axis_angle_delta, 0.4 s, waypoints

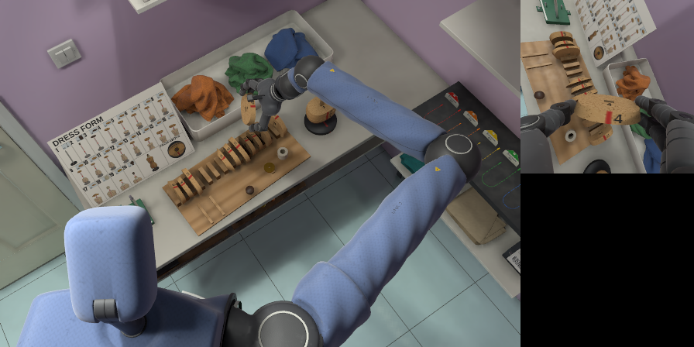R 849 -18 287, 17 54 -82, 89 28 37, 97, tips 0 -62 177, 15 56 178, -15 59 178. Base. Camera -58 -271 1668, 44 12 -89, 16 -99 -5

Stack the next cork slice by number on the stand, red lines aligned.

position: 6.4 -8.8 5.9; rotation: 0.82 -0.01 -0.57 26.2; gripper: 8.2; thumb: 0.0 0.6 0.0; index: 0.0 -0.5 0.0; middle: 0.0 -0.6 0.0
base: 0.0 0.0 0.0
